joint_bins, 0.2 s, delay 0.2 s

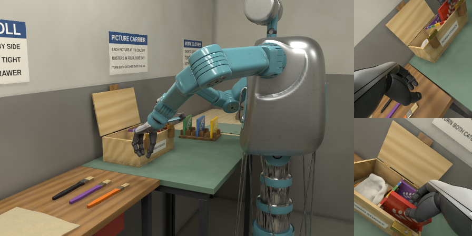R joints 43 20 -41 106 14 -90 56, 538 -114 164, 7 15 -99, 99 -17 4, 7, tips 15 36 124, 21 58 125, 4 59 124. L joints 96 69 -122 116 36 -32 59, 462 287 111, 6 -3 -100, -94 34 -7, 16, tips 15 -31 124, 21 -63 125, 4 -63 126. Torso joints 368. Base. Camera -2 1401 465, 29 -94 -18, -96 -29 1

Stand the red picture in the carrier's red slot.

130 124 130 110 139 129 122 0 128 127 129 128 129 129 128 128 128 128 128 128 128 128 128 128 44 128 128 128 128 128 128 128 128 128 128 128 128 128
